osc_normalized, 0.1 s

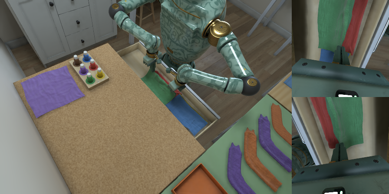R 371 65 756, -5 18 -98, 100 -1 -5, 2. L 371 255 757, -4 -17 -98, -100 1 4, 2. Base. Camera 948 566 1636, -40 -35 -85, -78 62 11

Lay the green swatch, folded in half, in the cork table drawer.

[-0.053, 0.001, -0.057, 0.004, 0.028, -0.004, 0.94, -0.053, 0.000, -0.051, -0.002, 0.015, 0.004, 0.94, 0.000, 0.000, 0.000]
